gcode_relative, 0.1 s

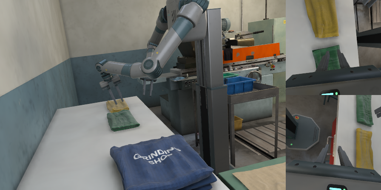R 300 -230 880, 29 41 -86, 95 -6 29, 41. L 547 -6 920, -28 -12 -95, -96 2 28, 34. Base. Camera 683 1445 1287, -20 -95 -23, -97 23 -11

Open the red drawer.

T1 G91 G1 X-3.6 Y1.3 Z-3.5 A0.3 B0.4 C0.0 S40.5
